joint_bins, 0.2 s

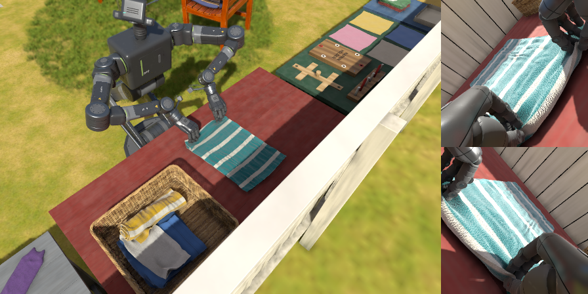R joints 104 42 -108 121 35 -60 78, 521 -97 803, 20 0 -98, 92 34 19, 0, tips 17 41 123, 22 56 126, 4 54 126, -13 48 121, -28 50 110. L joints 104 40 -107 122 35 -63 80, 511 82 803, 19 -1 -98, -92 34 -18, 0, tips 15 -41 125, 20 -57 127, 4 -56 125, -12 -49 122, -27 -50 109. Torso joints 174. Base. Camera 1262 -703 1951, -41 45 -79, 72 69 2

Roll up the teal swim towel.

136 129 131 131 152 126 121 0 128 128 128 128 128 128 128 128 128 128 128 128 128 127 128 138 128 127 131 152 128 123 0 128 128 128 128 128 128 128 128 128 128 128 128 128 128 128 128 128 128 128
